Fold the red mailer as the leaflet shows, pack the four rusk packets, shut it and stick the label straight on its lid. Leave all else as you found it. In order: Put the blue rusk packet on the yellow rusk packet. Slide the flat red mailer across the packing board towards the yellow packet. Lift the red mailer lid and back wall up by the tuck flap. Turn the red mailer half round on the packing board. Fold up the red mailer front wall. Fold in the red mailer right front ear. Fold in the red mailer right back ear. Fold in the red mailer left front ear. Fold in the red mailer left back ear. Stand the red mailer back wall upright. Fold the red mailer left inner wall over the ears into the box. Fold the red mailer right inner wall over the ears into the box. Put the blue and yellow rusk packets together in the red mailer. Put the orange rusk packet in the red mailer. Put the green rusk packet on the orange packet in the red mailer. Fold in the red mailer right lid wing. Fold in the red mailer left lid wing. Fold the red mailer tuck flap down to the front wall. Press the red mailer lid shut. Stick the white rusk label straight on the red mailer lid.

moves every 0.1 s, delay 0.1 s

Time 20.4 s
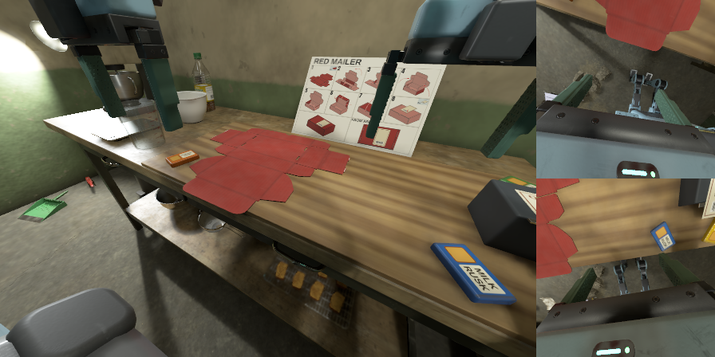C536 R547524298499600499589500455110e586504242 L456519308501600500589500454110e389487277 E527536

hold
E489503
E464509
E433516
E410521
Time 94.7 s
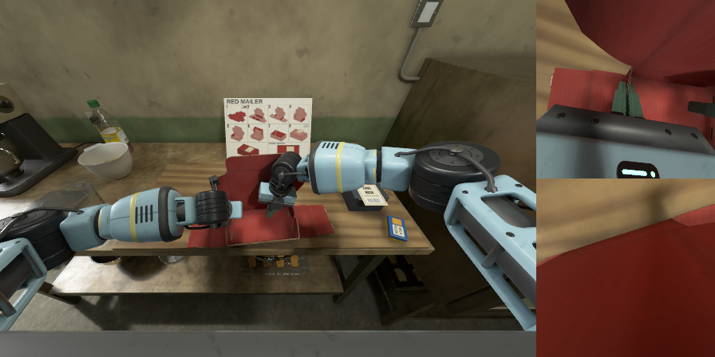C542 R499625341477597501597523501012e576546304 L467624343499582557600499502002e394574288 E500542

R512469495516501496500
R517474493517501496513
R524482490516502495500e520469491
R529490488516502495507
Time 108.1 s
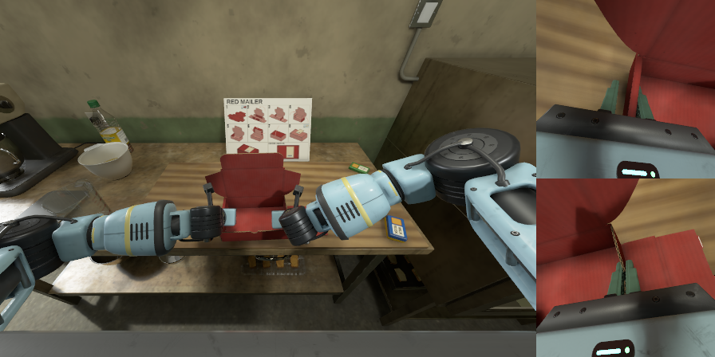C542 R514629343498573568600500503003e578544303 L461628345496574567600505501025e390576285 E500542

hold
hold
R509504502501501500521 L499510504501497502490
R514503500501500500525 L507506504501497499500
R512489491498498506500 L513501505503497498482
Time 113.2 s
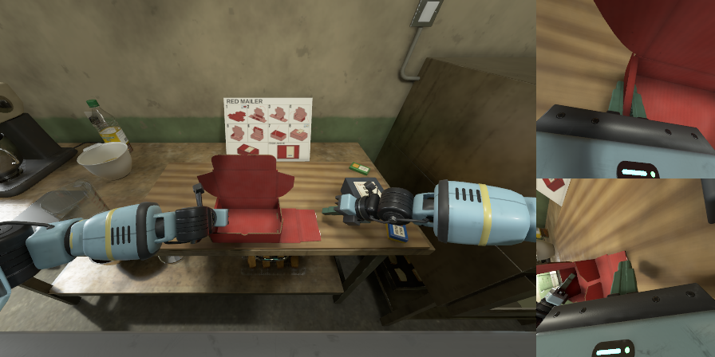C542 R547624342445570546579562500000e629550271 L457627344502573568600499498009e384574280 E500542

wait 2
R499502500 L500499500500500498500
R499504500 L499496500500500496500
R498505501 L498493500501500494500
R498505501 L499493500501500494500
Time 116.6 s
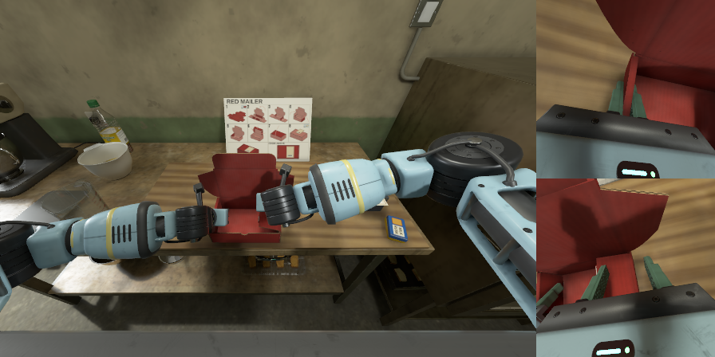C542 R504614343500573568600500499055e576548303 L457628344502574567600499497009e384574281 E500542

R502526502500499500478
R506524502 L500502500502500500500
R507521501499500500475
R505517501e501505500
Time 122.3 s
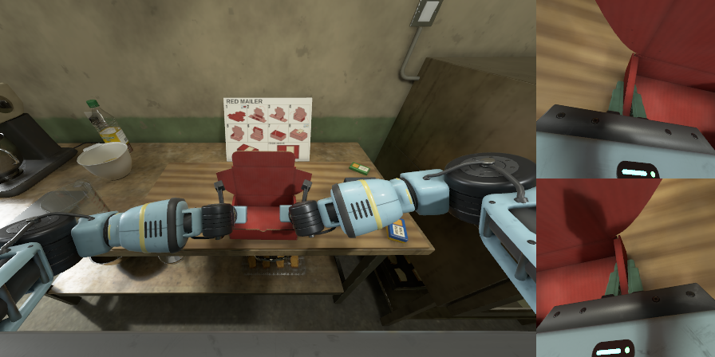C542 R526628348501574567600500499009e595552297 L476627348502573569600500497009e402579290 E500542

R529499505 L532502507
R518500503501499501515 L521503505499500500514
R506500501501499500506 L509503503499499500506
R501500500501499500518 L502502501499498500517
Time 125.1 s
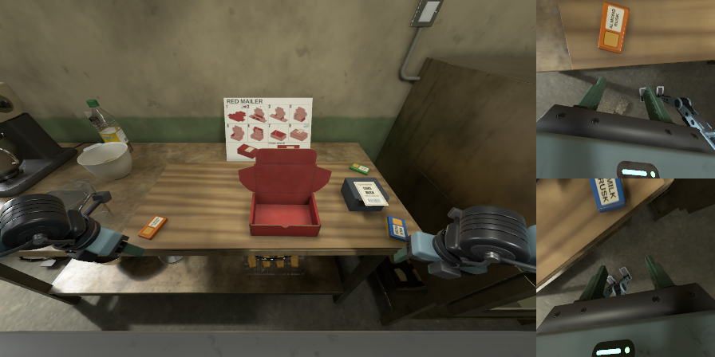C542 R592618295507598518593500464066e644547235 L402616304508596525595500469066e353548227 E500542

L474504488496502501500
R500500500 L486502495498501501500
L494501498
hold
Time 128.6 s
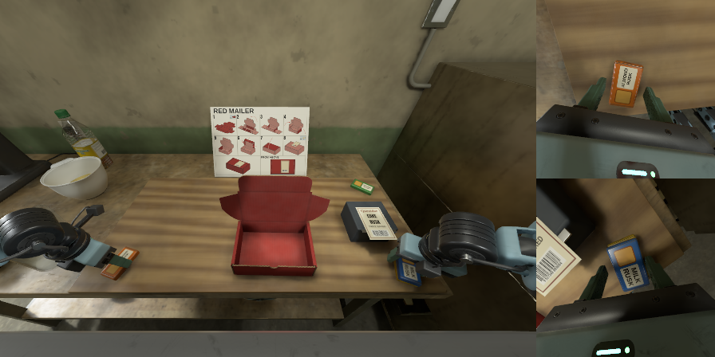C542 R594629299510598517588499452066e643547242 L394630305508598520595499467066e353550230 E500542

R501511500
hold
R501510499500500502494 L502499501500500500494
L501499501
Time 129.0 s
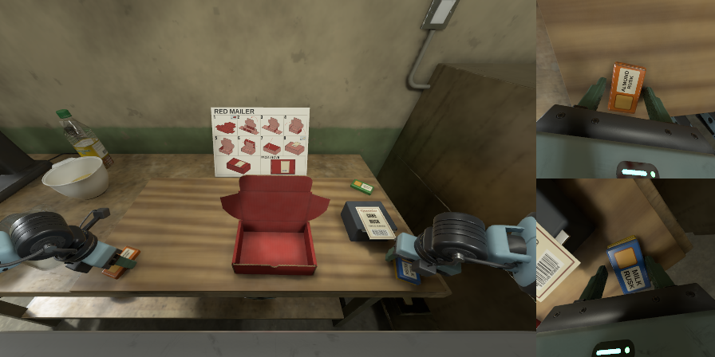C542 R594629300513598517588497452065e643547244 L394632305508598520595499467065e353551231 E500542

L501498501500500500494
R499510500501500503494 L500498501500500501494
hold
R499510501501500504494 L501500502500500500494
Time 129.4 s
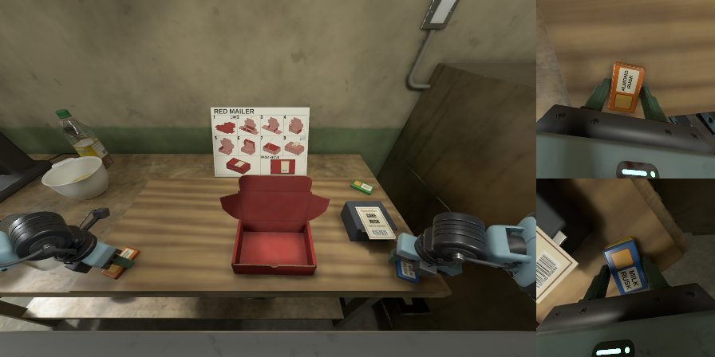C542 R595629300513598517588496452056e642547244 L394631305507598520595500467054e353551231 E500542

hold
R499510501501500503494 L501500501500500500494
hold
L501500501499500500494
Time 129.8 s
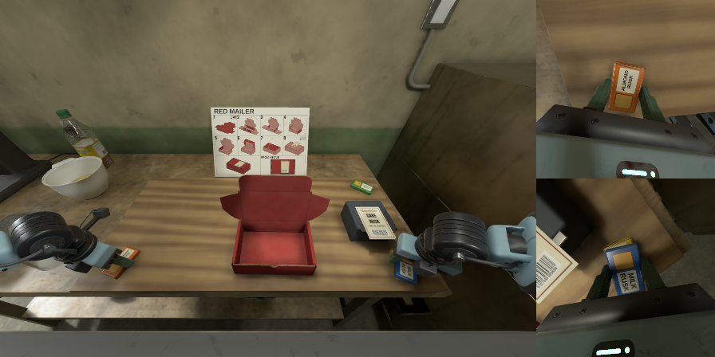C542 R595629300513598516588497452050e642547244 L394631305507598521595500467050e353551231 E500542

hold
R499510501501500503494
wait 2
R499503500501500503530
R499497500
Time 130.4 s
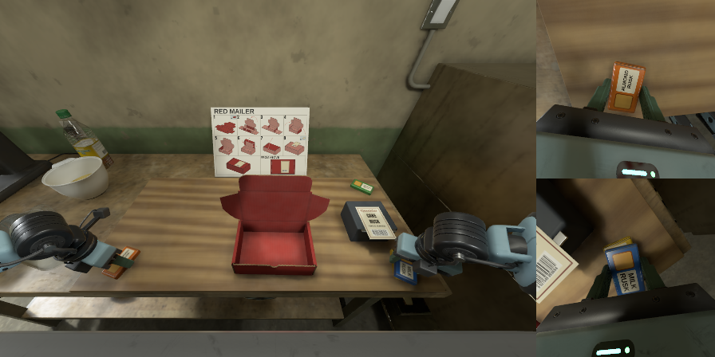C542 R595629300512598516588497452054e642547244 L394631305507598520595500467050e353551231 E500542

R500496500
R500498500
R499506499501496501500
R498512500500493500500
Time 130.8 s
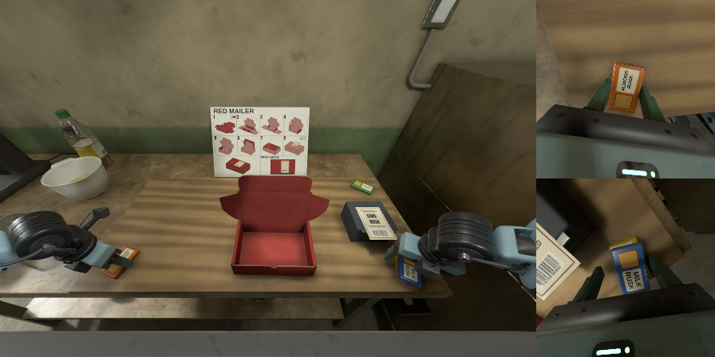C542 R594629299510598518589499454080e643547242 L394631305507598520595500467050e353551231 E500542

R499510501500494500500
hold
hold
hold
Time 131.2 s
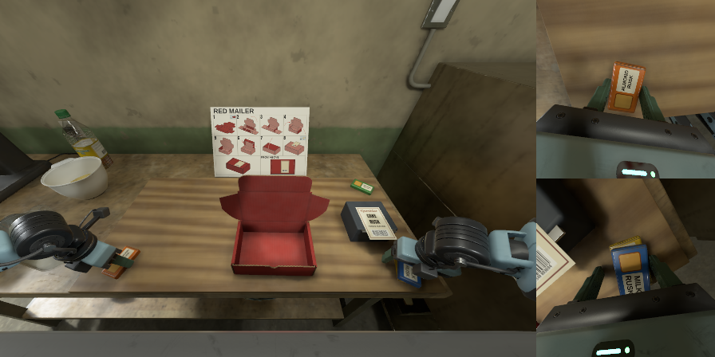C542 R594632300509598518591499458080e643548242 L394631305507598520595500467050e353551231 E500542

R500501499500500500494
R500501500
R500501500500500500494
hold
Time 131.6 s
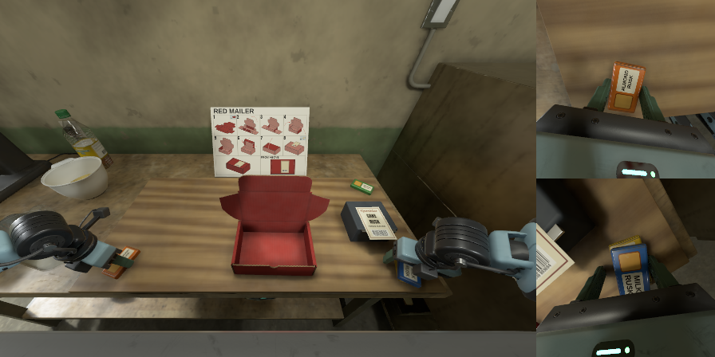C542 R594632299509598519591500458069e643548242 L394631305507598520595500467050e353551231 E500542

R500500500500500500494
hold
R500500500500500500494
hold
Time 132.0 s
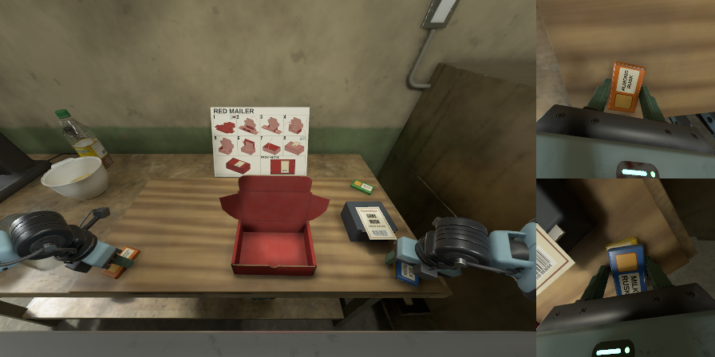C542 R594632300509598519591500458057e643548242 L394631305507598520595500467049e353551231 E500542

R500501500500500500494
hold
R500501499499501500494
hold
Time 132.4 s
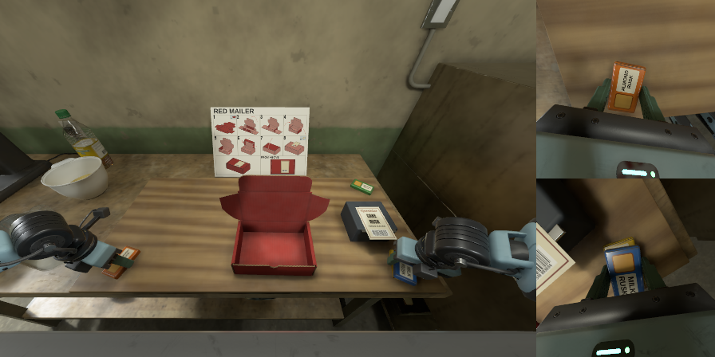C542 R594632299509598518591499458051e643548242 L394631305507598520595500467049e353551231 E500542

R500501500500500500494
hold
hold
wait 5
R500490497 L500489501
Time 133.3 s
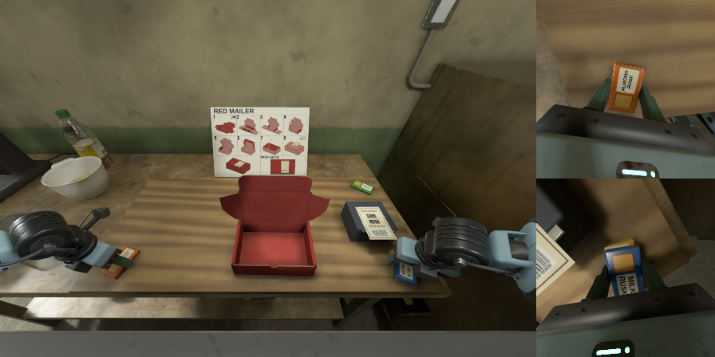C542 R594632299509598519591500458051e643548242 L394631305507598520595500467049e353551231 E500542

R500481495 L500480501
R500484496 L500484500
L500495499
hold
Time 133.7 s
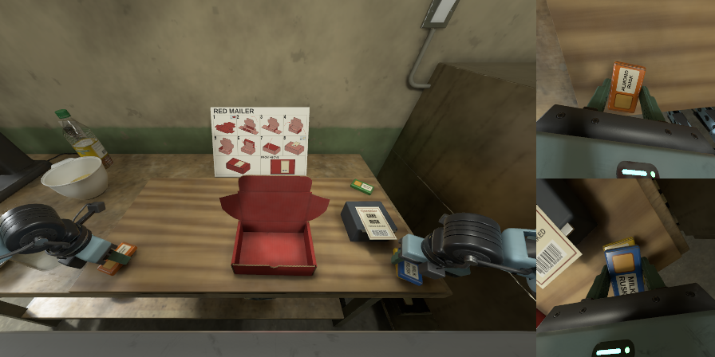C542 R594626298509598518591500458051e643548239 L394625305507598520595500467049e353550230 E500542

hold
R500500500
hold
hold
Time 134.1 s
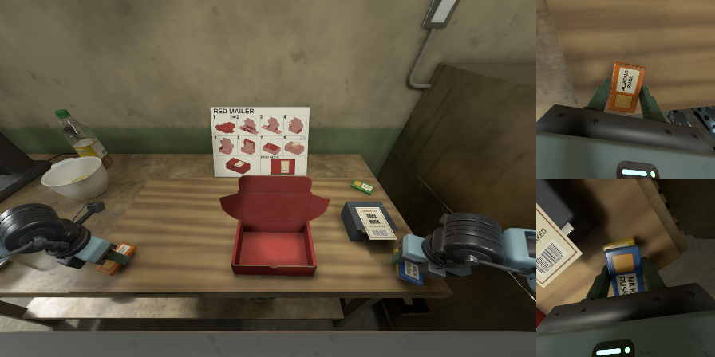C542 R594626298509598518591499458051e643548239 L394625305507598520595500467049e353550230 E500542

R500499500 L499501499
hold
L500500499
hold
hold
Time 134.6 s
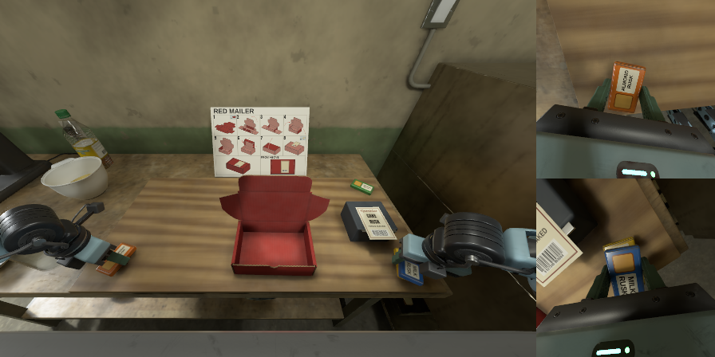C542 R594626298509598518591499458051e643547239 L394626305507598520594500467049e353550229 E500542

R493479496500497500500 L507492501500499500500
R485459493500494500500 L514483502500498500500
R473460496500493500500 L517479502500498500500
R462473502499493500500 L517481501500498500500
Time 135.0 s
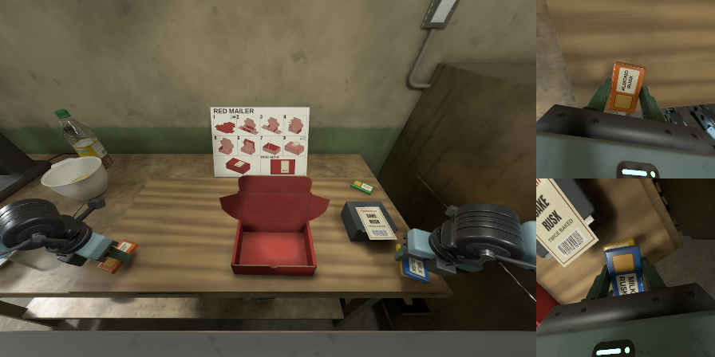C542 R588613296508598520593500464051e643546239 L399620305507598520595500469049e353550231 E500542

R452483509499493500500 L519484502500498500500
R447488512499493500500 L521488503500498500500
R445494512500492500500e470482560 L523492503500498500500
R446498513500492501500e463484557 L525495503500498500500
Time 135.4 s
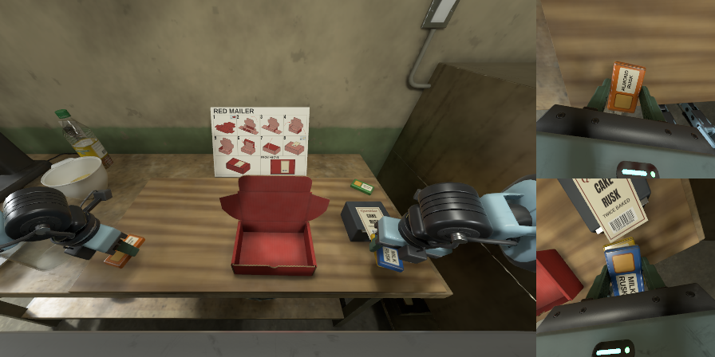C542 R566608300506598519597499475051e633539263 L408614306506598520596500472049e354551236 E500542

R446499514500493501500 L526497502500498499500
R446500514500493501500 L526498502500498499500
R445500514500493500500 L526497503500498500500
R445501514500493500500 L526497502500497500500e509505525
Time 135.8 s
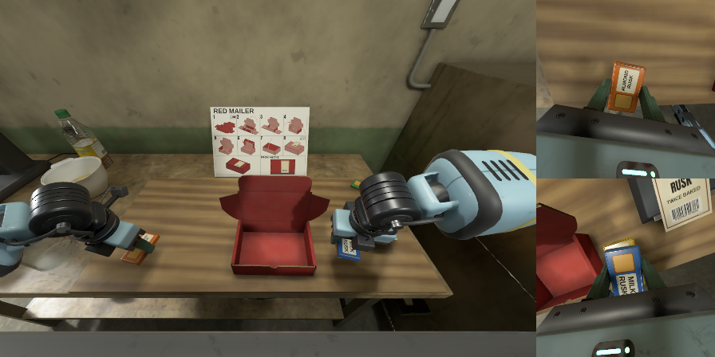C542 R543608306504598520599499485051e615535284 L419613306506598520597499475049e356555245 E500542

R445502512500493501500 L526497503
R446504510501492501500e451500528 L526497502500498500500
R452511508501493500500e454505523 L527498502500498500500
R461520508500495500500e461512517 L527497502500498500500
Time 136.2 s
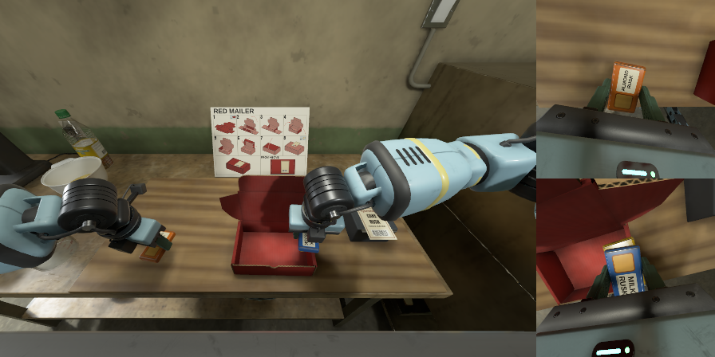C542 R520610311502598520600499495051e593536298 L430612307505598521598499479049e361558256 E500542

R475535509500497501500e474521512 L526497502500498500500
R489546508 L526498502500498500500
R498540505 L527498503500498500500
R501525502 L527496503500498500500
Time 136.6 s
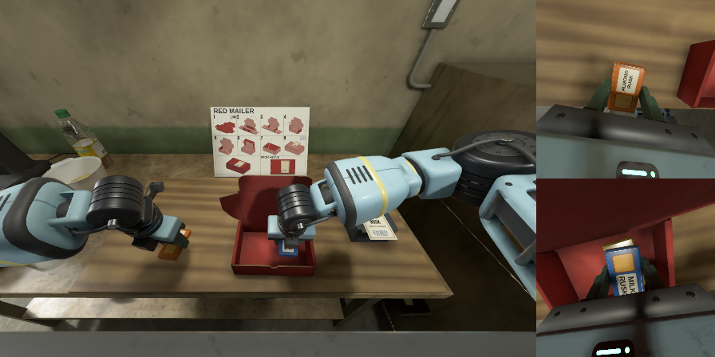C542 R512626313501598520600500498051e585546301 L442610308504598521598499482049e367561267 E500542

R501514500 L526497502500497500500
R501508500500500500515 L525497502
R500503500500500500511 L526497503500498500500
L526498503500498500500
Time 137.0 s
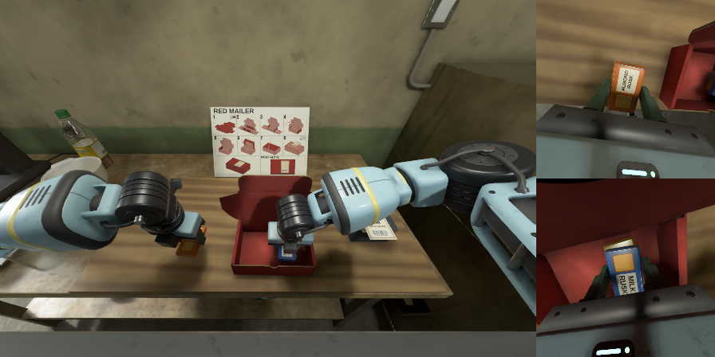C542 R513630314501598520600500498062e585548301 L453609309504598521599499485049e376563277 E500542

L526498502500498500500
R501495499 L526497502501498500500
R503469496 L527497502501498500500
R505445493 L526497502500498500500
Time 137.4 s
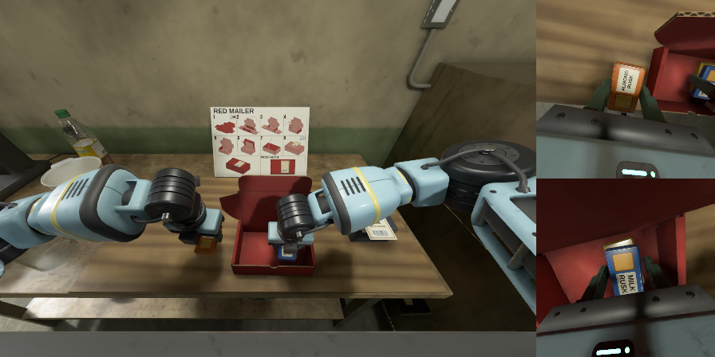C542 R513625313501598520600500498062e586545301 L464608310503598521599500489049e386565286 E500542

R508449493 L526498503500498500500
R513469495499502501500 L526500503500497500500
R531483496497513505500 L526501503
R550488495495525509500e558497471 L527501503500498500500
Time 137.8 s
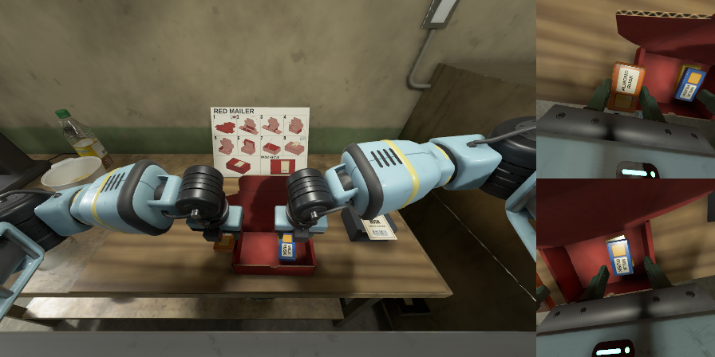C542 R521609311499598519599503490062e597537296 L475608311502598521600499492049e398566293 E500542

R559490498494531512500e566500460 L527501502500498500500
R560491504494533512500 L527502502500498500500
R558492513494532512500 L525503503500498500500
R556492521494532512500 L524504503501498500500
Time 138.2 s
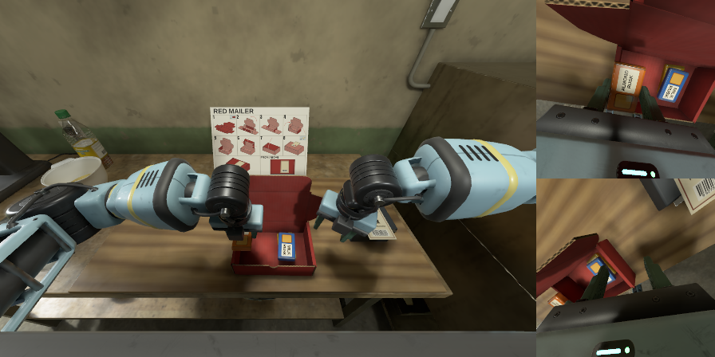C542 R545605313489598513582517446062e623539278 L486609312501598521600500495049e409567298 E500542

R555492525494532512500 L518510503
R554493526494532512500 L511517503500499499500
R549495532495531511500e516503475 L505522504
R543498539495531511503e507501488 L503525504
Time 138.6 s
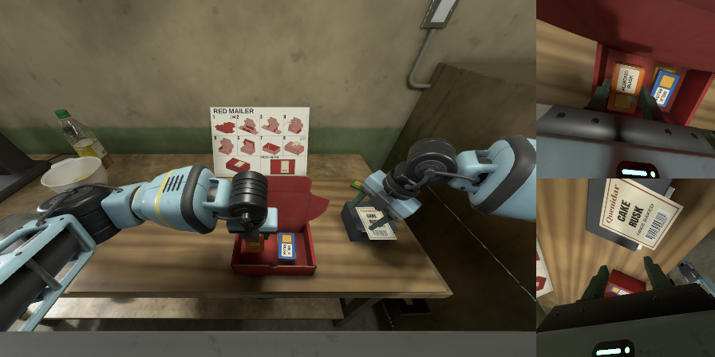C542 R568602324477596513544522413062e634542262 L492615313501598521600499497049e414570298 E500542

R537500547495532512500 L502526505
R534502552494532512500 L502526504
R532503553494532512500 L501523502
R530503554495532512504 L501520500
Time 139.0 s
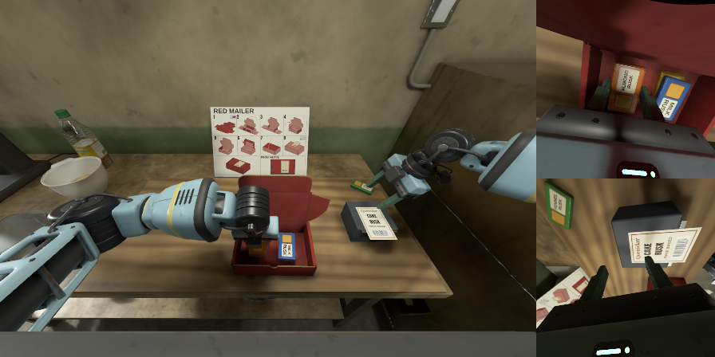C542 R583603345467593517495517402065e632544265 L493626315502598521600499497049e414575297 E500542

R530502554495532511500 L500513500
R530504553495532511500 L500507500500500500514
R527509550495531511500 L500502501500500500513
R523517543496528510500 L500501500
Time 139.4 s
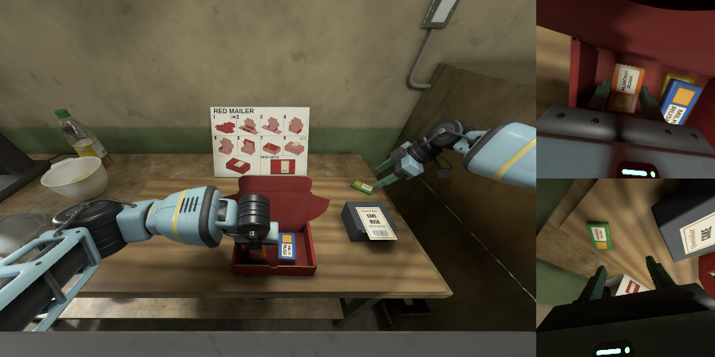C542 R596605368461588527449504414069e624547276 L493630315502598521600499497062e415577296 E500542

R515532529498517506500e478517522
R507544515500506502500e481521516 L499495499
R501533505 L497469496
R499512501 L495444493
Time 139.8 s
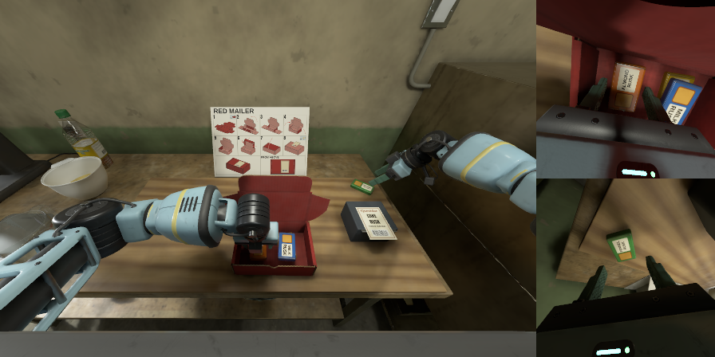C542 R601619376460586531436498423069e617555283 L493625314502598521600499497062e414574297 E500542

L492449493
L487469496500500501494
L470484497502500501500
L453491496504500500494
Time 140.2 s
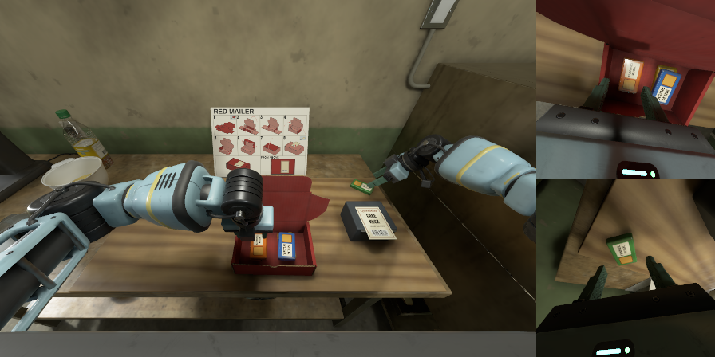C542 R600619376460586531436499423069e616555283 L485609312501597523600500497056e408566297 E500542

L443495495506500500500
L443497496506500500494
R500500500 L448498499505500500500
L455499501504500500494
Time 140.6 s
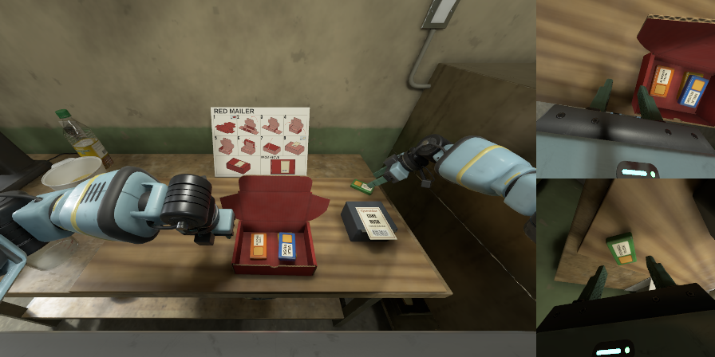C542 R600619376461586531436499423069e617555284 L462607311502595531600499497045e384564285 E500542

L470500502503500500500
L484500501502499500494
L493500500
L497500501500500500494
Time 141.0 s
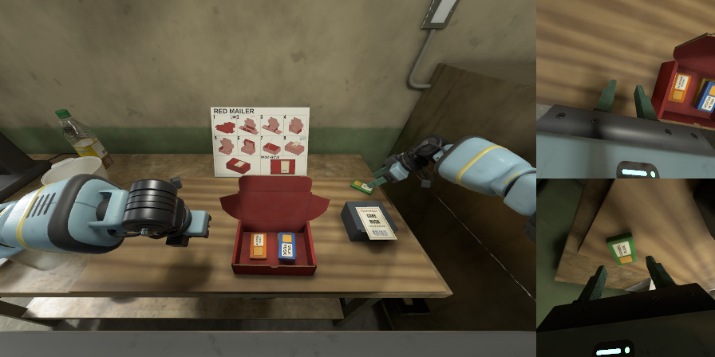C542 R600619376461586531436499423069e617555283 L453607312502594534600499497033e376562277 E500542

hold
L500500500500500500493
hold
hold
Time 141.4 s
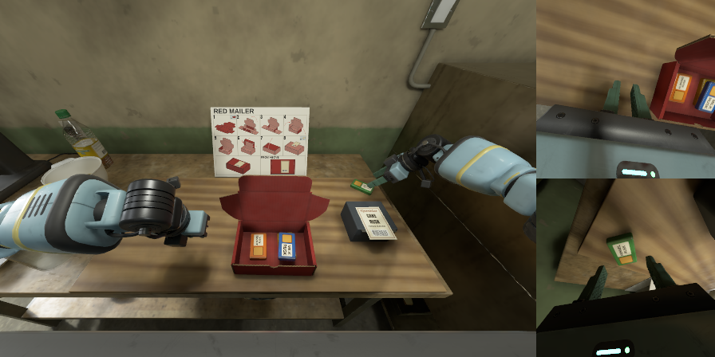C542 R600619376461586531436499423069e617555283 L453607312502594534600499497020e376562277 E500542

R494514506500500500497
R488526511
R486530512
R490522510
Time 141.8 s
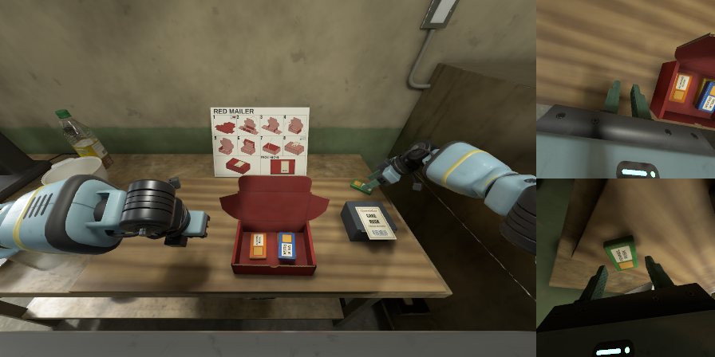C542 R597628379460586531436499423066e610561288 L453607312502594534600499497020e376562277 E500542

R494513505
hold
hold
R500501500500500500494
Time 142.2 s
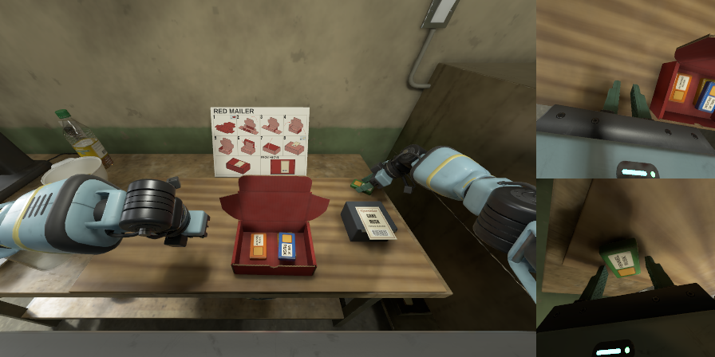C542 R595631381460586531436499423066e606563290 L453607312502594534600499497020e376562277 E500542

R500501500
R500500500500500500494
R500499500500500500494
R500500500500500500494
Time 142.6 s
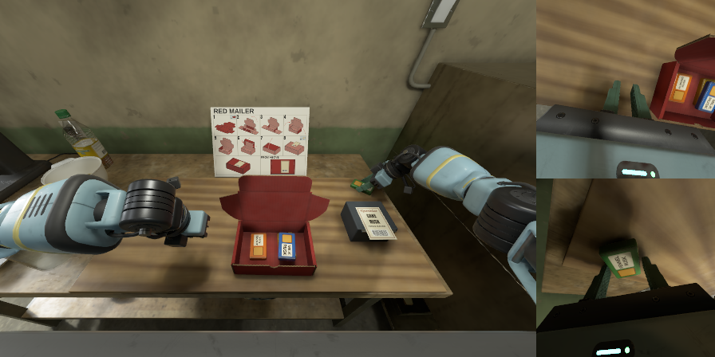C542 R595631381460586531436499423054e606563290 L453607312502594534600499497020e376562277 E500542

R500500500500500500494
R500500500500500500494
hold
R500500500500500500494
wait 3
R500489500
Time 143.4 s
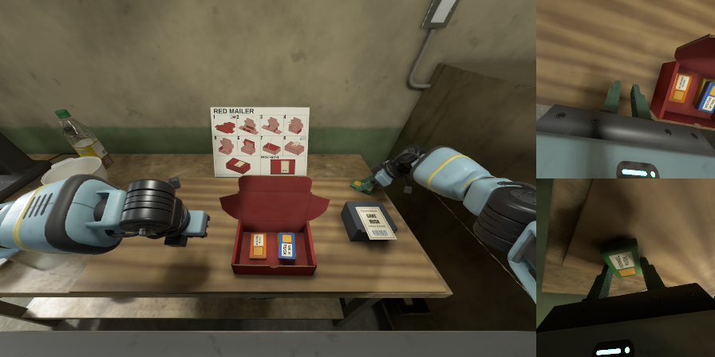C542 R595631381460586531436499423049e606563290 L453607312502594534600499497020e376562277 E500542

R500475499
R501456496500497500500
R499446490499494500500
R494450480500493500500
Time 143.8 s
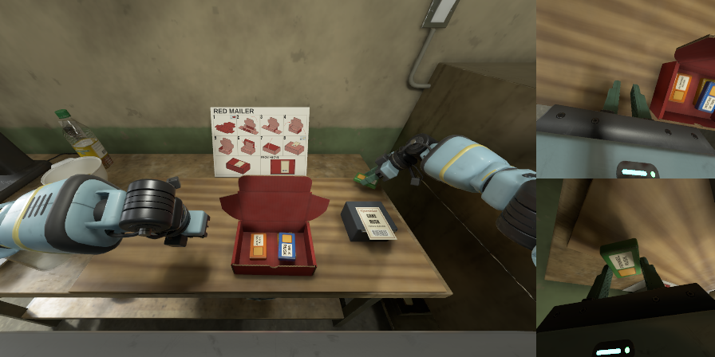C542 R595614379460586530440499420049e613554287 L453607312502594534600499497020e376562277 E500542

R488465469500493500500
R484481459500493500500
R480492454499493501500e530489467
R477497449499493501500e527492467
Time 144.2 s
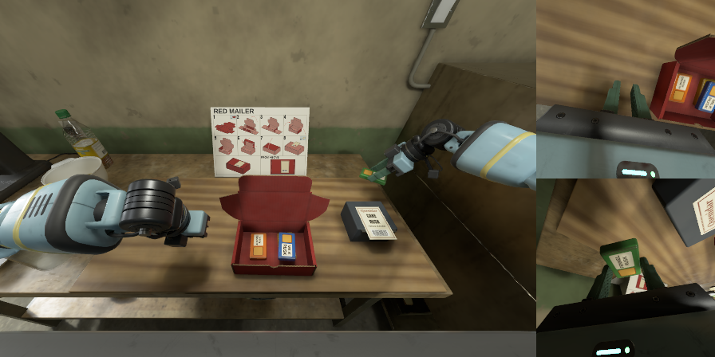C542 R589604363457587526448500415049e627546273 L453607312502594534600499497020e376562277 E500542

R474498445499492501500e525495464
R474497442500492501500e522497465
R474498441499492500500
R472498442499493500500
